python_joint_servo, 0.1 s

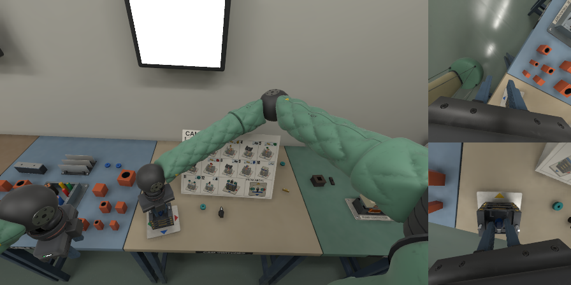R joints 76 32 -100 111 -108 78 -83, 647 -20 974, -1 0 -100, -26 -97 0, 22. L joints 98 53 -112 121 -95 74 -52, 648 222 1101, 0 0 -100, 87 -50 0, 33. Torso joints 874. Base. Camera 274 112 1681, 49 -54 -69, -70 -71 5
right.servo_j([1.326, 0.559, -1.747, 1.934, -1.880, 1.362, -1.452])
right.gripper.move(0.022)
left.servo_j([1.704, 0.920, -1.956, 2.116, -1.654, 1.288, -0.899])
left.gripper.move(0.033)
torso.move(0.874)
base.move(0.000, 0.000, 0.000)

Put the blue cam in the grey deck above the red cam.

right.servo_j([1.348, 0.565, -1.731, 1.953, -1.855, 1.384, -1.447])
left.servo_j([1.705, 0.920, -1.956, 2.117, -1.655, 1.288, -0.898])
